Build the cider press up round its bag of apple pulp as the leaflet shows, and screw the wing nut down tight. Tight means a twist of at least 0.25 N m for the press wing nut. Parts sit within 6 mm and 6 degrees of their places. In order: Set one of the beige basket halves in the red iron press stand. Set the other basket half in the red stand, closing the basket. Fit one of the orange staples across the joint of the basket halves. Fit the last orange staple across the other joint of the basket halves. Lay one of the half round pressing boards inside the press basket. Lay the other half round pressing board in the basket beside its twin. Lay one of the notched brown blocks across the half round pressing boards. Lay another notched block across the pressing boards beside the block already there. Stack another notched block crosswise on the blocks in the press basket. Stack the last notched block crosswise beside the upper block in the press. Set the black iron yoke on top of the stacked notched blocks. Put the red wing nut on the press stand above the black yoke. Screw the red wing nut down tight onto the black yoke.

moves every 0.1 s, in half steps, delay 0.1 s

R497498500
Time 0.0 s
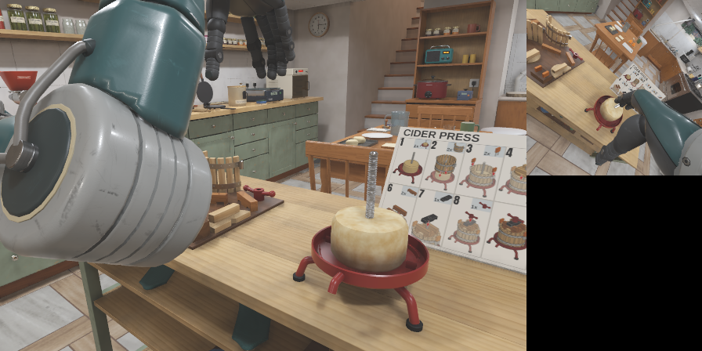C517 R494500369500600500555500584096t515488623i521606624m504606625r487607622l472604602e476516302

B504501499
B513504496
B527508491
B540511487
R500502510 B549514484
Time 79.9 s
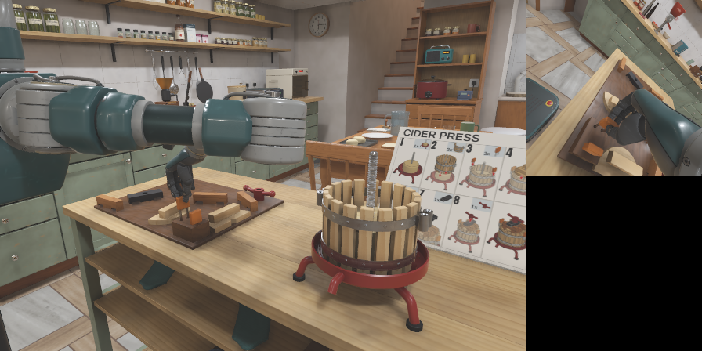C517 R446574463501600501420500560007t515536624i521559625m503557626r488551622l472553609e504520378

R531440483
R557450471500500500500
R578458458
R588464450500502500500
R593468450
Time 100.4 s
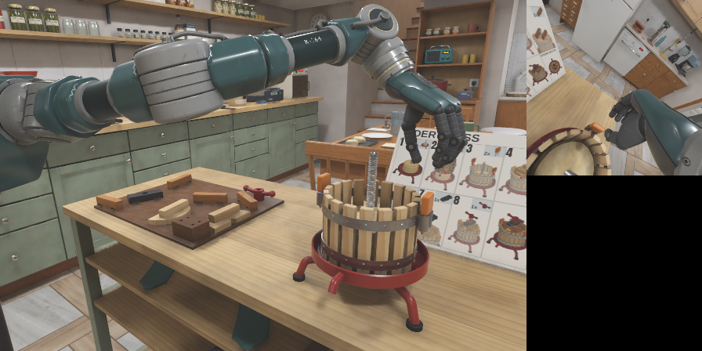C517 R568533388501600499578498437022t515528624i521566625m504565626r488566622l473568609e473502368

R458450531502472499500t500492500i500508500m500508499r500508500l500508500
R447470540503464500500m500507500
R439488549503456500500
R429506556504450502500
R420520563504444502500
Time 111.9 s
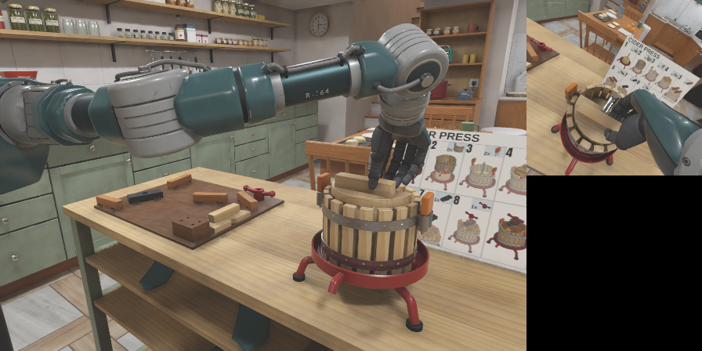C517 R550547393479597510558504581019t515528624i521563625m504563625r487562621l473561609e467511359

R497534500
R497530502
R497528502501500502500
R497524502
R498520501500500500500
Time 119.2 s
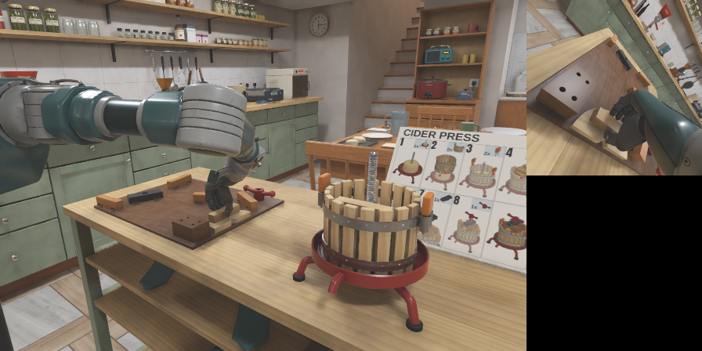C517 R469592477504598519421491561027t515526624i521567625m504569625r488569621l473569609e481517379

Rt500504500i500495500m500496500r500496500l500495500
Rt500499500i500500499m500496500r500496500l500495500
Rt500501500i500498500m500500501r500495500
Rt501507498i500495499m500500499r500495500l500498500
Rt501515496i500492498m500499499r500499500
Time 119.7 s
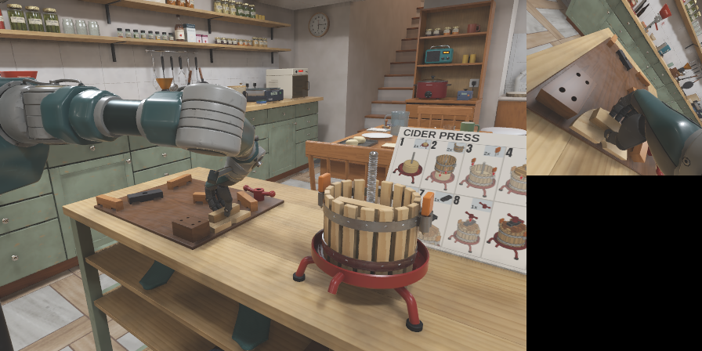C517 R469592477504598520421491561023t515527625i521564625m504564625r487563621l473562609e481517379

R499496498t502519494i499491497m500496498r501498499
R499478498t501518495i499491497r501497499
R503456498500502500500i499490497r500497499
R520436493500510500500i500489497r500499500e484506472
R542428486500520500500t501516495
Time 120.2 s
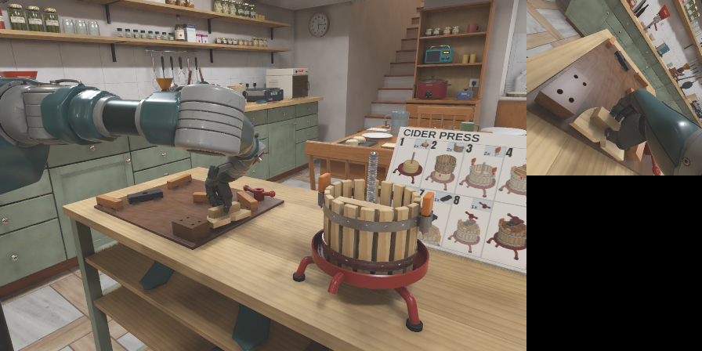C517 R469588477504598519422491561019t515530624i521564625m504564625r488561621l473561609e480517378

R568430477500530500500
R584440472502536499500
R592446469502540499500
R593446470502542499500
R592446469499542498500e484502479
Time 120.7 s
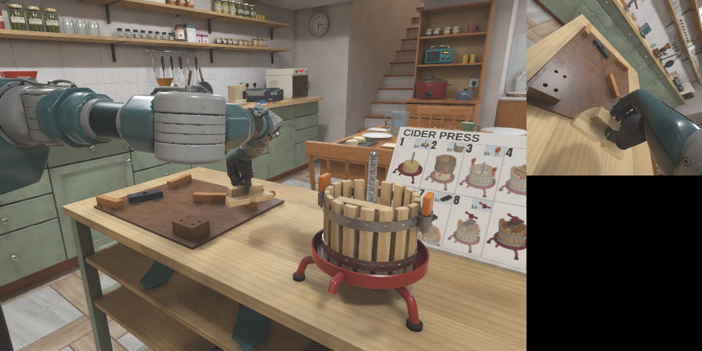C517 R487572471509598519440490580019t515530624i521564626m504565625r488561621l473561609e474517368

R588446467499542498500
R587446462500542497500
R583446457500540497500
R579446455500540497500
R577446452502542499500
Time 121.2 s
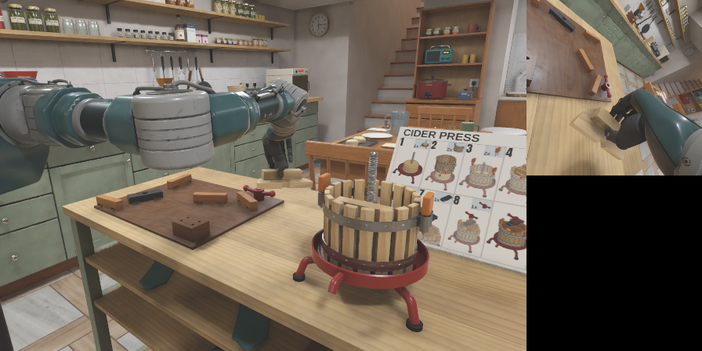C517 R511558462516598514473491596019t515530624i521564626m504565625r488561621l473561609e470516362

R573446445500542497500
R570446440499542498500
R567446437499540498500e494496492
R565446433500540497500e490494490
R561446429500540497500e489488488
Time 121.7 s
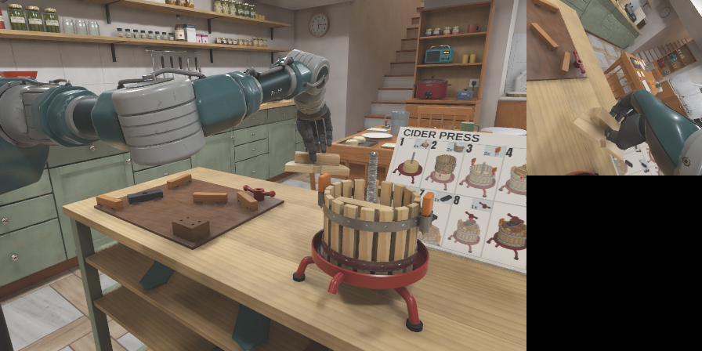C517 R531545447521598507510491599019t515530624i521564626m504565625r488561621l473561609e467513359

R556446425499542498500e491484492
R556442425499542498500
R555448423499540498500
R553456427499538498500
R546470435499534498500
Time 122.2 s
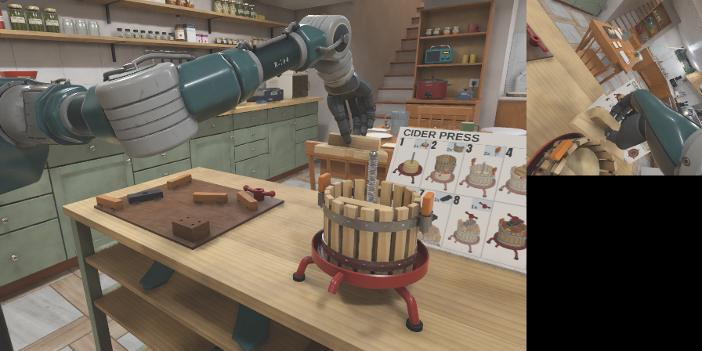C517 R547531428523597499545491589019t515530624i521564626m504565625r488561621l473561609e465509357

R535494451499526498500
R525516466499518498500
R512538483499510498500
R504546492499506498500
R499540498
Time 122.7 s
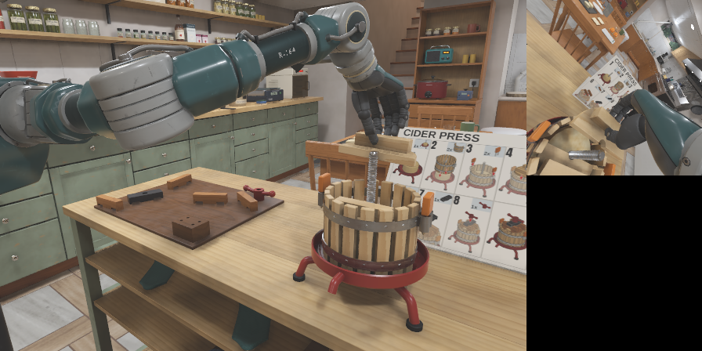C517 R556532416522597494562491578019t515530624i521564626m504565625r488561621l473561609e464507356

R498526501
R497512502i499488496
Rt500515496
hold
hold
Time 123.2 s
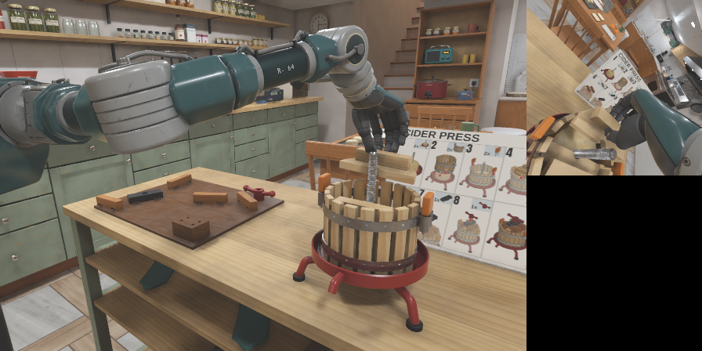C517 R556538415523597493563491577019t515530624i521563626m504565625r488561621l473561609e463508355

hold
hold
R498498504
hold
hold
hold
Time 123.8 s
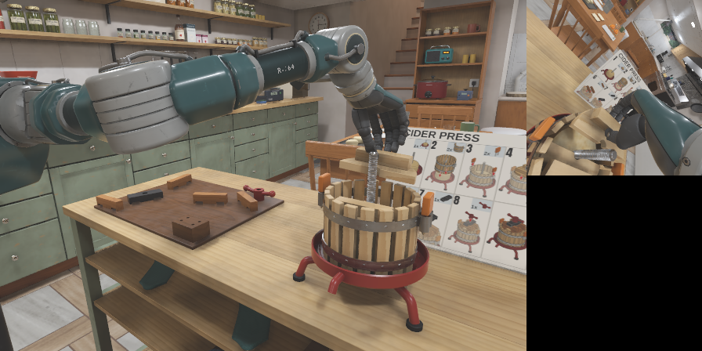C517 R556538416523597493563491577019t515529624i521563625m504565625r488561621l473561609e463508355

R493504498499500498500
R491510494496500495500
R487516490494502495500
R488524487492502493500
R491532492
